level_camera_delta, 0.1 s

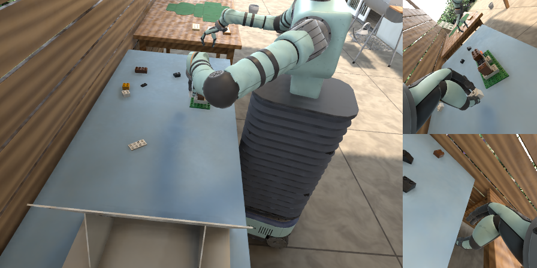R 95 616 1553, 0 100 0, -96 0 27, 42, tips 13 12 105, 18 66 106, 4 67 105. L 16 585 955, -1 100 0, 19 0 -98, 10, tips 13 -28 104, 19 -50 105, 3 -51 105. Base. Camera 1448, 6 65 76, 100 -9 0

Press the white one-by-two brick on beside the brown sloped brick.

R500500500500500500501t500500500i500500500m500500500 L517494532500517500490t504475489i497518492m500509496 B500500500
